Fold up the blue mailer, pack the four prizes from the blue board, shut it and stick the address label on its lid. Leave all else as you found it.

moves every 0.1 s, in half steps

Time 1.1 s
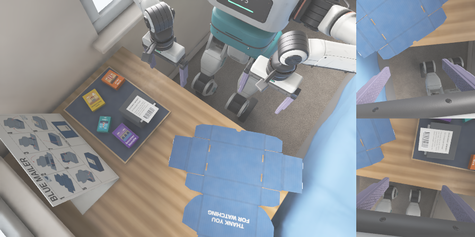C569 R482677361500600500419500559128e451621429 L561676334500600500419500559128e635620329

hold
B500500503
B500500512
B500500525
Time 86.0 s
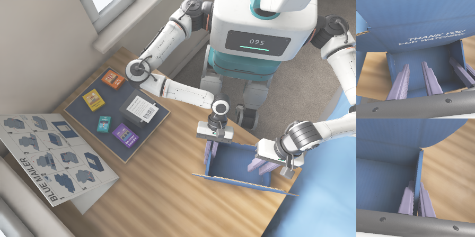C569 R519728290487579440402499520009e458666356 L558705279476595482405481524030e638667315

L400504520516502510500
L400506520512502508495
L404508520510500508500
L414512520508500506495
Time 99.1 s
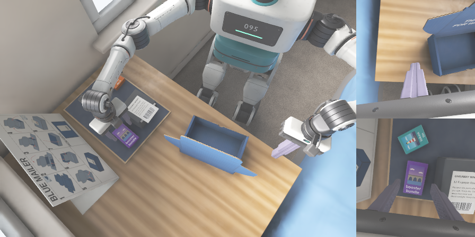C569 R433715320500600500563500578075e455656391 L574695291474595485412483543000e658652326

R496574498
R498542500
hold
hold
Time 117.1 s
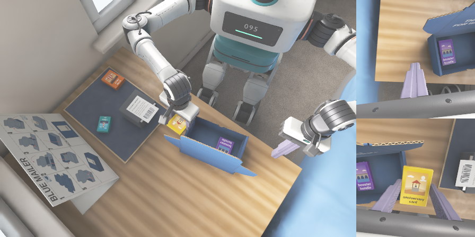C569 R495703324500600500420500560068e459650388 L574695291474596485412483543000e658652326

R577514445498470500500
R581514443498472500500
R575514447498478500500
R545508467498488500500
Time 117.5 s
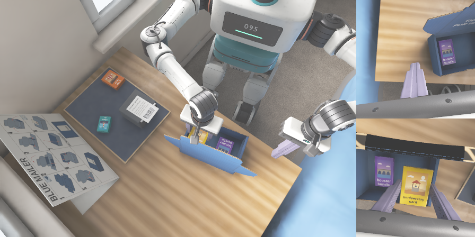C569 R511706313500600501410500543068e475651376 L574695291474596485412483543000e658652326

R514502490
hold
hold
hold
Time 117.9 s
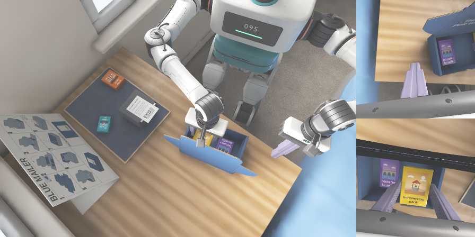C569 R515707311500600500409500540068e477651375 L574695291474595485412483543000e658652326

hold
R498530500
R498562500
R500574500
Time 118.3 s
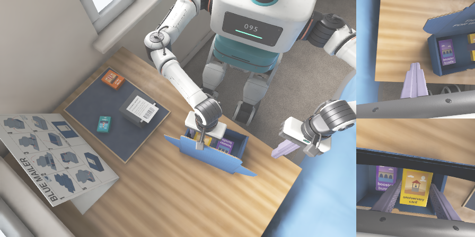C569 R514716311500600500409500540068e476654375 L574695291474595485412483543000e658652326

R502570498
R502560500
R500546500
R500536500
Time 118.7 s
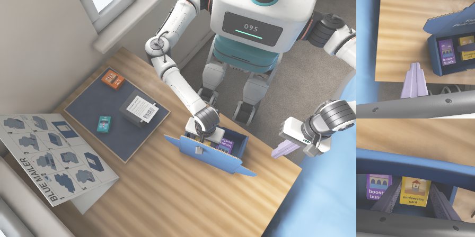C569 R514727311500600500409500541068e475661375 L574695291474595485412483543000e658652326

R500528500500500500512
R500516500
hold
hold
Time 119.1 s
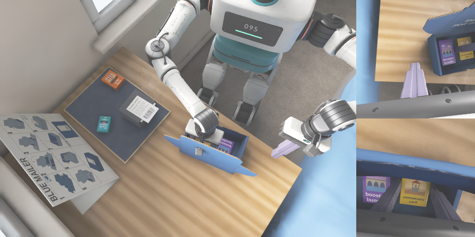C569 R514731311500600500409500541076e475663375 L574695291474595485412483543000e658652326

hold
hold
R500500500
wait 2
R500454500
R500408500
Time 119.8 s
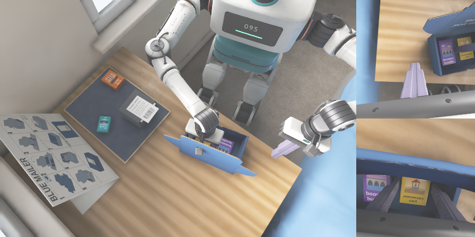C569 R514730311500600500409500541080e475661375 L574695291474595485412483543000e658652326

R496392504
R488404514500504502500
R465430537500514506500
R441456561498524510511
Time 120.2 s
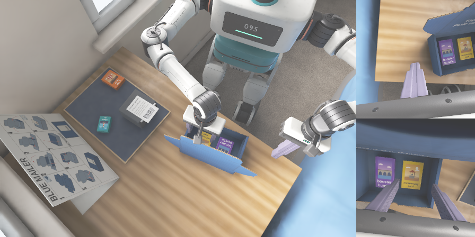C569 R511706315498600499411498545080e472650378 L574695291474595485412483543000e658652326

R429476573498530510500
R427486573498532512500
R431490569498534514500e445478559
R435492565498534514500e457464557
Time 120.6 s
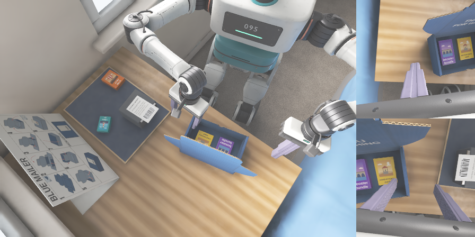C569 R495702330488599497425492565091e457646390 L574695291474595485412483544000e658652326

R437492563498534514500e463470555
R437494561498534512500e465484553
R433498555498534512500e471478553
R429500551498534514500e477476550
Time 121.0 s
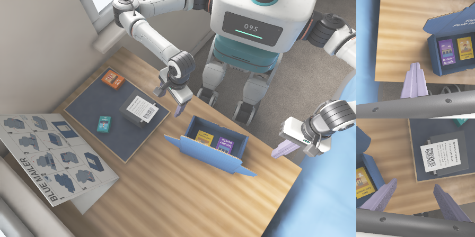C569 R480701343478597499445488583091e449641403 L574695291474595485412483544000e658652326

R429500549498534514500e477488548
R429502549496534514500e477498546
R429502549496534514500e481488550
R429502549498534514500e485486548
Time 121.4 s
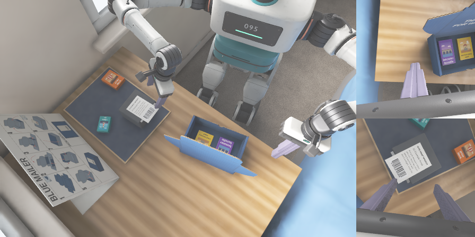C569 R464701354468595503471487595091e444638414 L574695291474595485412483544000e658652326

R429502549498534514500e485498544
R427502549496534514500e489494544
R427502549496534514500e491490546
R429502549496534514500e491500540
